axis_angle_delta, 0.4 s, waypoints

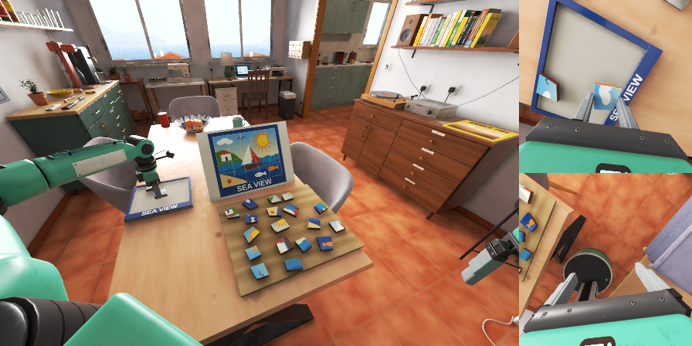R 425 -285 253, 0 0 -100, 0 -100 0, 110. L 487 662 69, -1 0 -100, -52 -85 0, 43. Base. Camera 134 38 579, 74 34 -58, 41 -91 0

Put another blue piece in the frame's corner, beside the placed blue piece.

right position: 0.0 0.0 0.0
left position: 0.9 11.6 -1.1; rotation: 0.01 -0.02 -1.00 16.3; gripper: 3.0
base: 0.0 0.0 0.0
